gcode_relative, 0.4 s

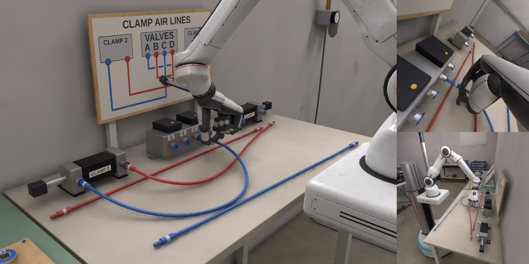R 591 -17 36, 3 0 -100, 5 -100 0, 0, tips 25 56 156, 27 76 157, 9 64 89, -14 61 79, -32 60 72. Base. Camera -125 802 473, 65 -68 -34, -72 -69 -1

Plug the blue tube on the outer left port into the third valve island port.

G91 G1 X3.0 Y-0.2 Z-0.2
